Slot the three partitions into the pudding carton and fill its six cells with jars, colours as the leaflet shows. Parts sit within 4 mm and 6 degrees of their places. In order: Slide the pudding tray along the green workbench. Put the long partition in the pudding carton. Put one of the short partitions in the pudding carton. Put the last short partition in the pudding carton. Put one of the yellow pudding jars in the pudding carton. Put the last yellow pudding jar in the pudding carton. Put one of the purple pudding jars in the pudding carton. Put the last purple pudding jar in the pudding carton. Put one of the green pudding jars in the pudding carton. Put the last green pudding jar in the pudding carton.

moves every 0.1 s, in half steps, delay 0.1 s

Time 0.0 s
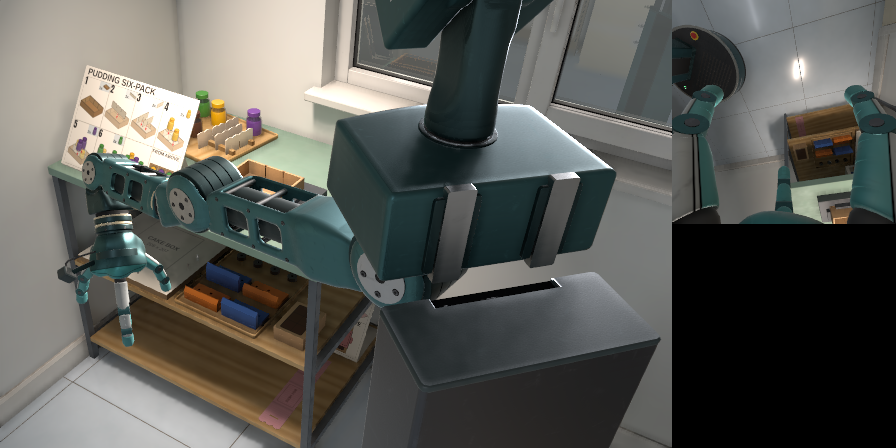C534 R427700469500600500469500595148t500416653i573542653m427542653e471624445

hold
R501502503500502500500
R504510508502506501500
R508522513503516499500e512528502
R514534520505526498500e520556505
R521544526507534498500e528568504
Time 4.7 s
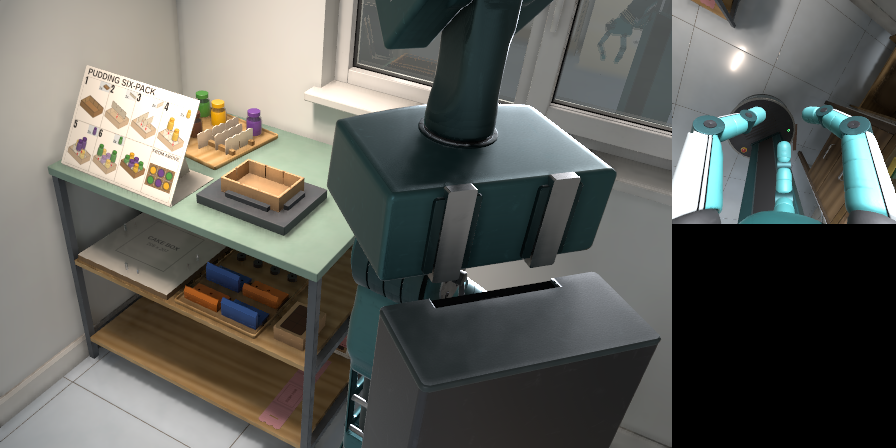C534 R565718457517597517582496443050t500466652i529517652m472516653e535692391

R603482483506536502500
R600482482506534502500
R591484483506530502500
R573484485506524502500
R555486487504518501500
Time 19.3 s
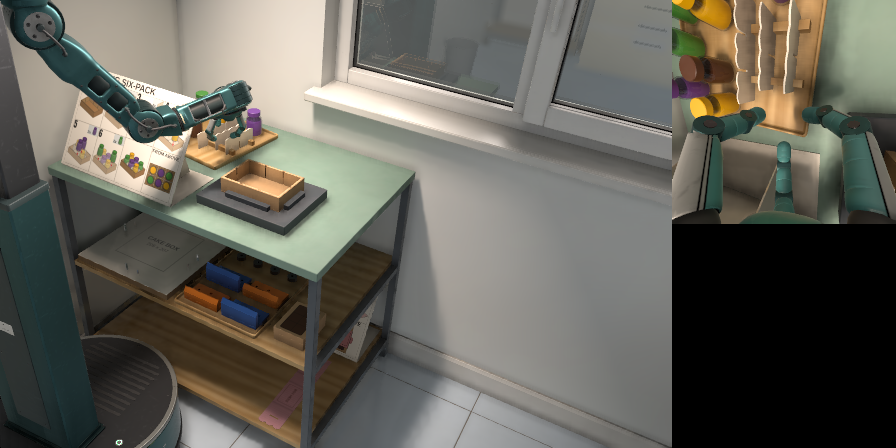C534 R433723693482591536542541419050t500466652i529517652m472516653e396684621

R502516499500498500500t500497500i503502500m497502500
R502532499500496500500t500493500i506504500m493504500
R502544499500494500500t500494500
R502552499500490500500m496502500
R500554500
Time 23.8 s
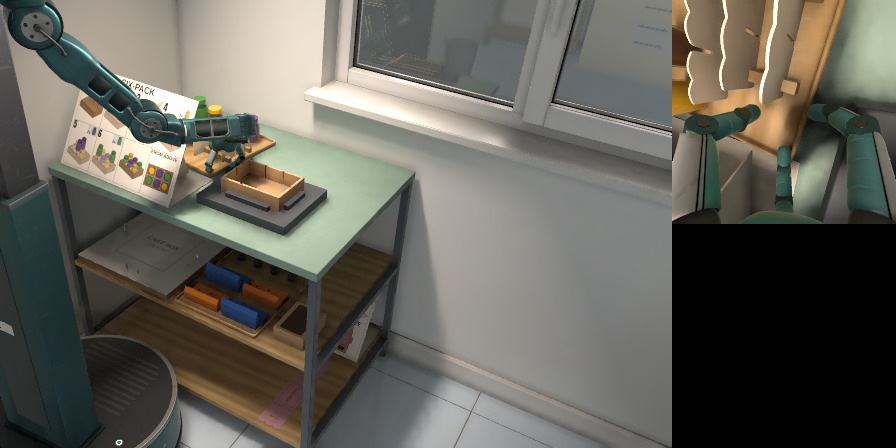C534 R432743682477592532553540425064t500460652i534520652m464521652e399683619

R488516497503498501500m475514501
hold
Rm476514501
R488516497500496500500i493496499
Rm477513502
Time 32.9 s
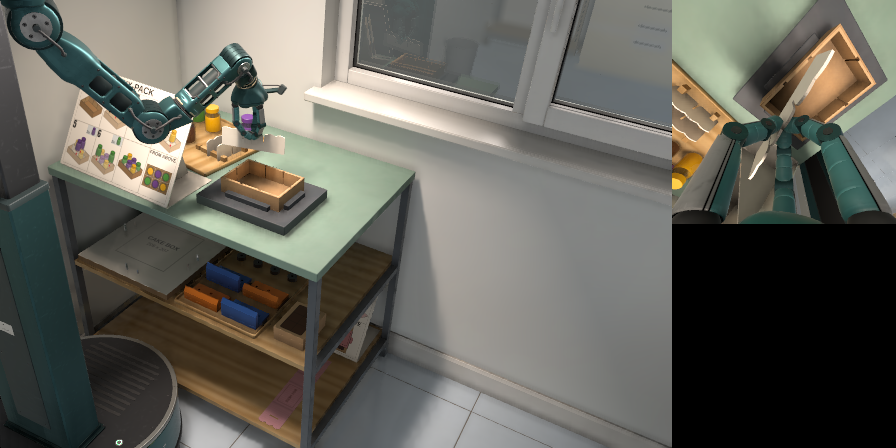C534 R462707655507600496475498403000t500490652i506504651m494504651e402683616

R531520445500526496500
R523530457500520496500
R514536472499514498500
R507530486
R502522495500502500500
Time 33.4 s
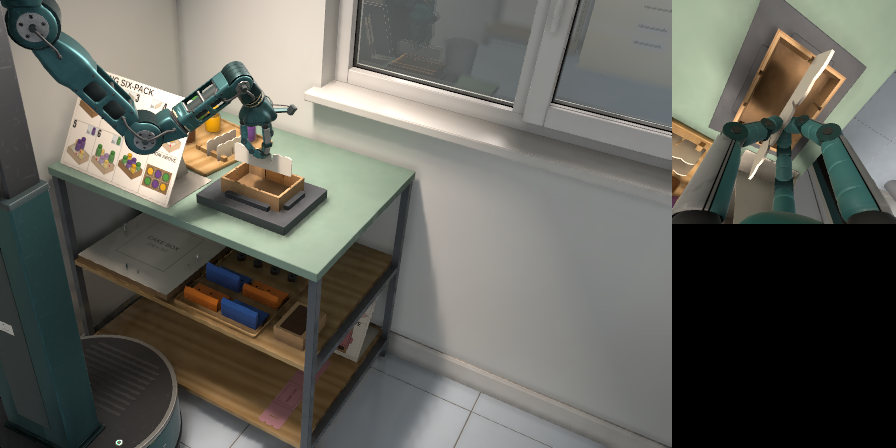C534 R469713642509599495454500411000t500490652i506504651m494504651e400686609

hold
R500502500499500498500
hold
R500500500
hold
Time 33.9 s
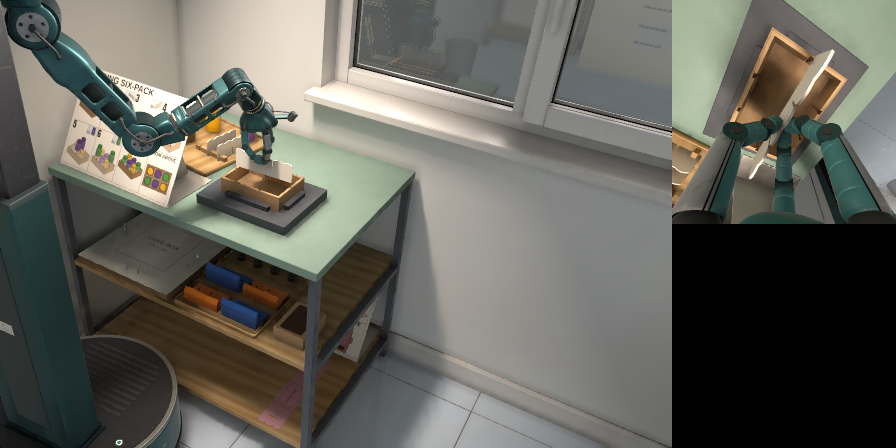C534 R469716641510599495453500412000t500490652i506504651m494504651e399687609

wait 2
R500502500502500499500
R500504500504500498500
R497506499506500498500
R497508499505500496500
R499508498505500496500
R500506500
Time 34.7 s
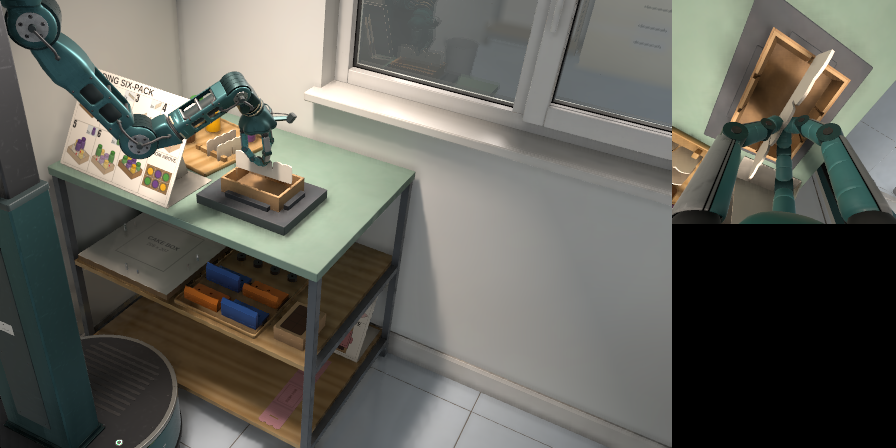C534 R469718641512599498453504412000t500490652i506504651m494504651e397688608

R500506500
R500508500
R498508501
R496504502
R496504502
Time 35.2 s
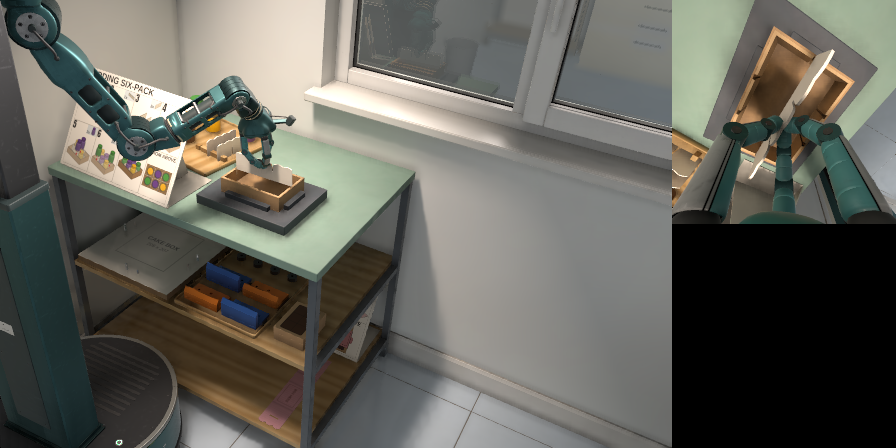C534 R469719641513599499453505412000t500490652i506504651m494504651e396689607

R496506502
R500508500
R502508499502500504500
R504508498
R504508498502500504500
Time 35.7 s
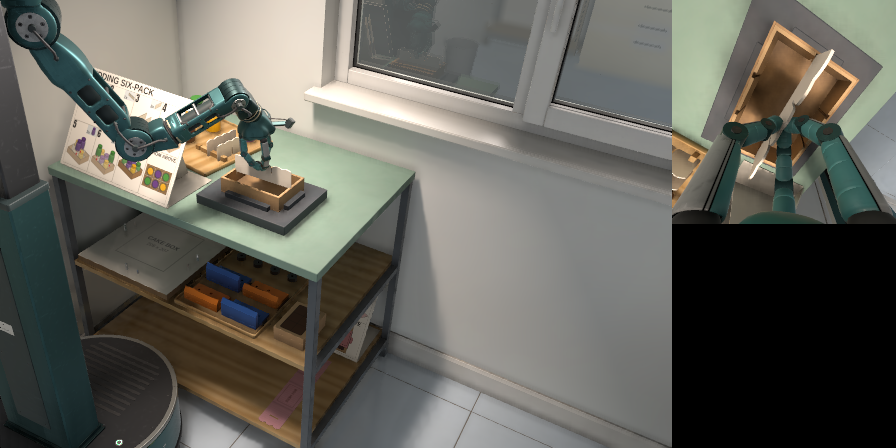C534 R469721641512599500453505412000t500490652i506504651m494504651e395689607

R502510499502500504500
R500510500
R500508500
hold
hold
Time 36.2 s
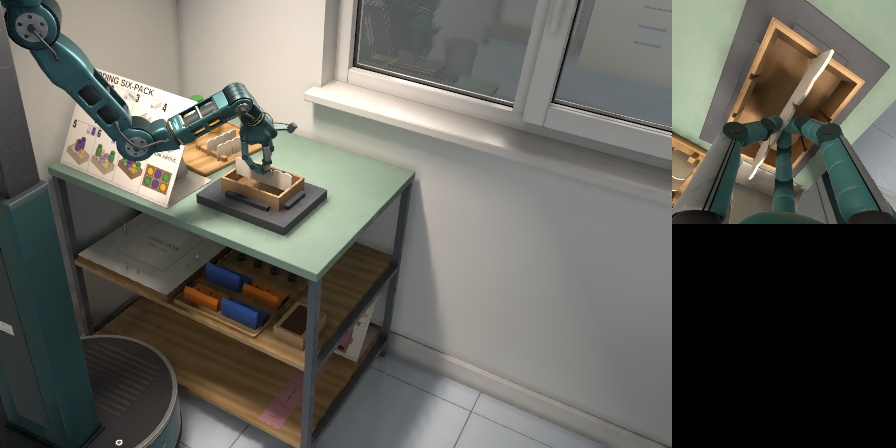C534 R469724641509600500453505412000t500490652i506504651m494504651e396689606

hold
R498506501
R498512501
R500516500
R500516500
R499516498
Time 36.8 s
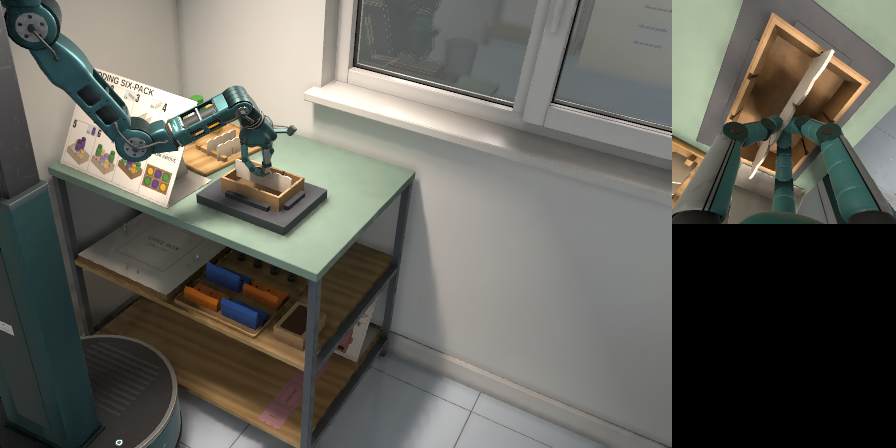C534 R469726641509600500453505412000t500490652i506504651m494504651e395689606

R499514498
R500512500
R498512501
hold
R500502500
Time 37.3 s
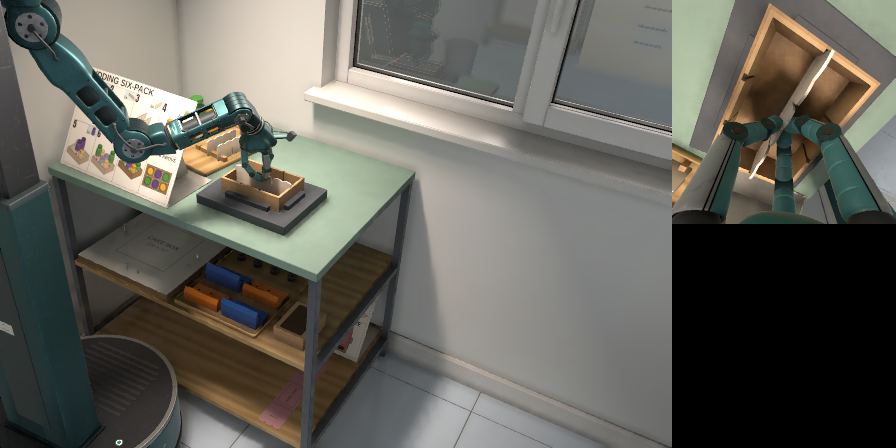C534 R469730641509600500453505412000t500490652i506504651m494504651e394690606

hold
hold
Rt500508496i492495495m509495495
Rt500501500i499500500m501500500
Rt500499500i501500500m499500500
Rt500499500i501501500m499501500
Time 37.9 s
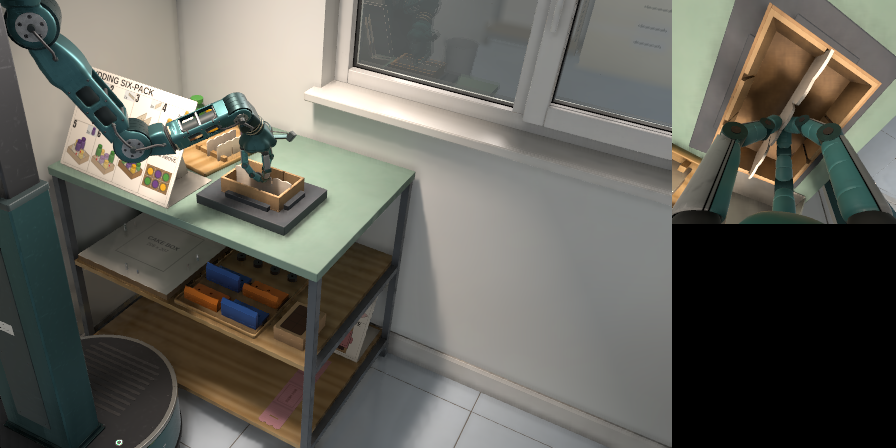C534 R469730641510600501453505412002t500488653i507504651m493504652e394690606

Rt500499499i502501499m498501499
Rt500498499i502501499m498501499
Rt500498499i503502500m497502500
Rm498501500
R500492500i502501501m497501501
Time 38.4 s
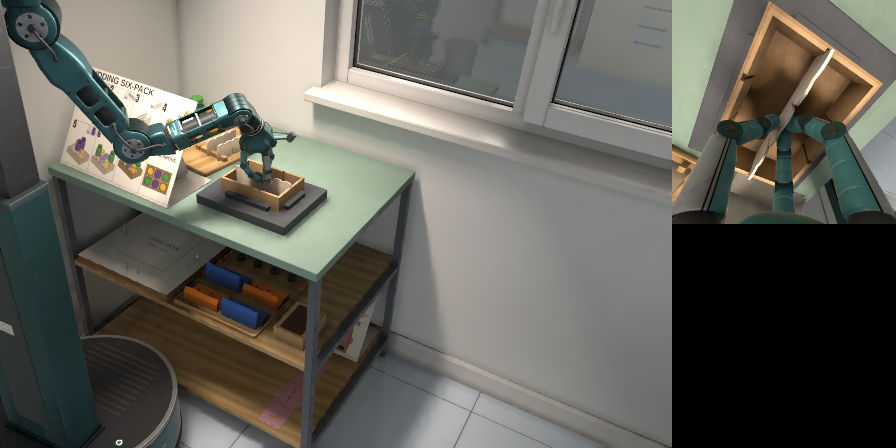C534 R469730641509600500453505412009t500485652i510506651m490506651e394690606

R500480500i502501501
R499464503t500496500i506503501m494504501
R498450505
R493442520498496501500
R485444541497494503500
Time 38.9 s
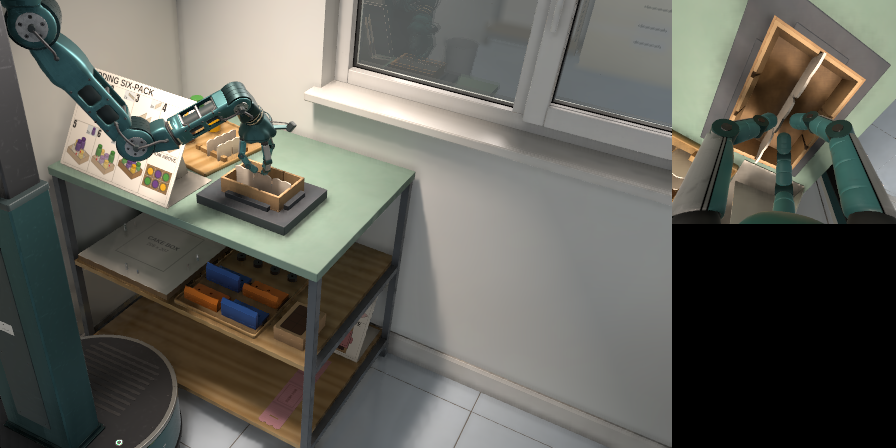C534 R468721642510600500453505412020t500481652i515509652m484509652e395689607

R478452564498492505500
R472462582496490506500
R470470591496488506500
R467476595496488506500
R465480596497488508500
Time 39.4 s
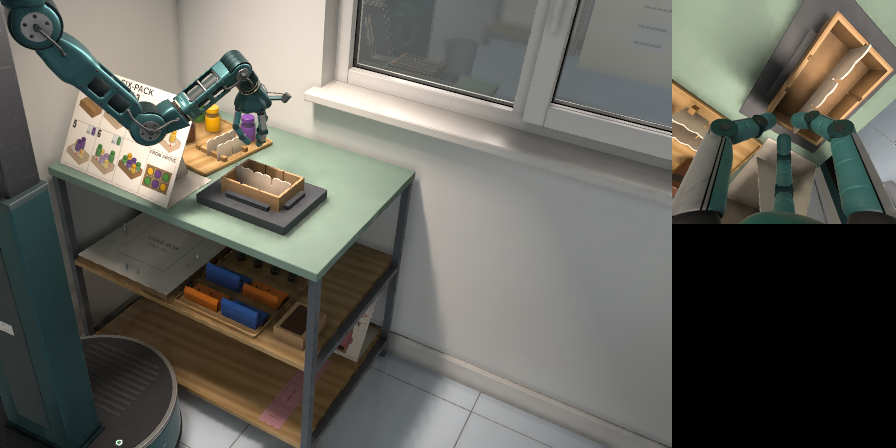C534 R461710662505600498462500408022t500481652i516509652m483510652e400683617

R465484596497486508500
R465486596496486506500
R465488596498488505500
R463494596499488507500
R460500594499488507500
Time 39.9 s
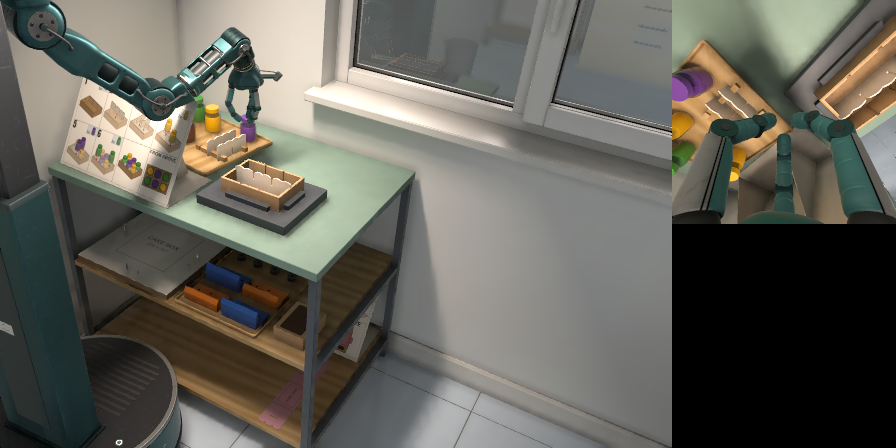C534 R452706688499600494473494404022t500481652i516509652m483510652e401674633

R456508591500488504500
R453518588501488502500
R453528579503490501500
R458534568503492501500
R466538552504492500500
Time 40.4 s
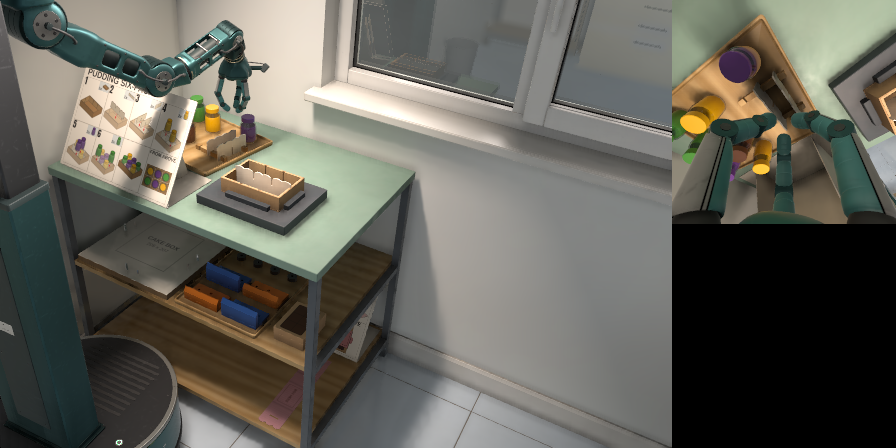C534 R439711712496600493484492402022t500481652i516509652m483510652e399665647

R477540532
R486536517
R494526507
R499514503502498499500
hold
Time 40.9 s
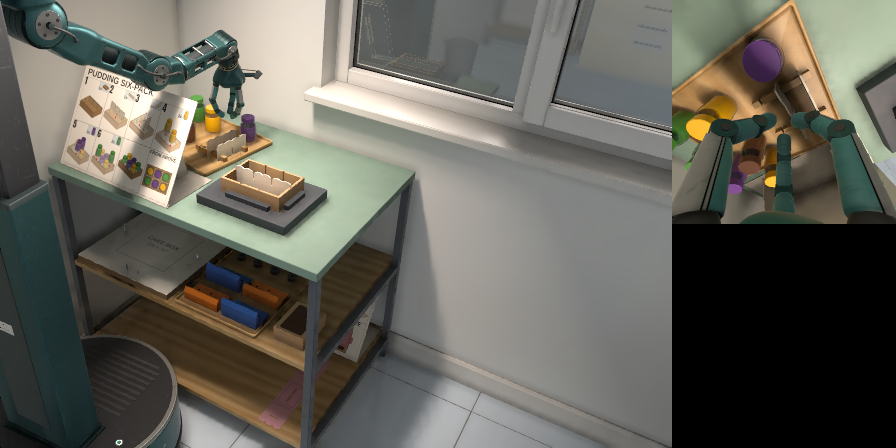C534 R435720719496600494487494401022t500481652i516509652m483510652e396662651

R500502500500500500500
hold
hold
hold
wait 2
R499512498
